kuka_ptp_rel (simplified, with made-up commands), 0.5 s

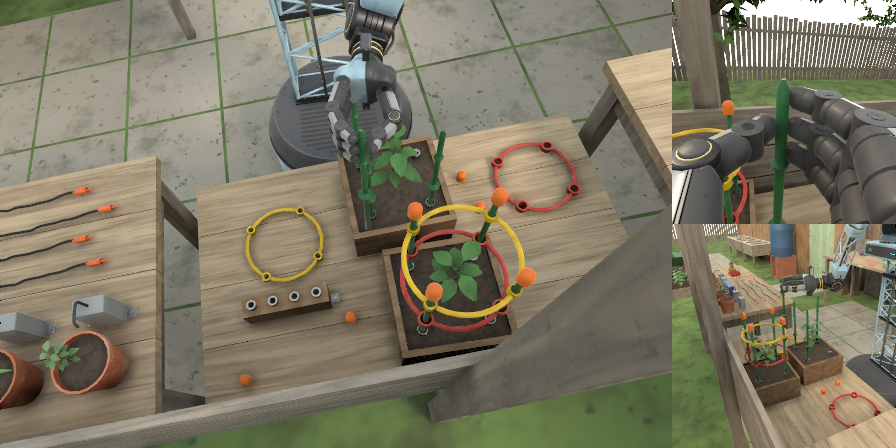R joints -39 66 -26 123 -146 82 -67, 787 66 514, 99 -16 -1, -16 -99 1, 6, tips 0 -18 175, 30 11 178, 0 11 178, -30 12 178. Torso joints 752. Base. Camera 1237 57 1158, -43 -6 -90, 8 99 -11

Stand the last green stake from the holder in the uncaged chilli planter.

PTP_REL {A1 -8.18, A2 -3.69, A3 4.69, A4 -3.08, A5 11.24, A6 -4.60, A7 -9.65}
GRIP(0.0)
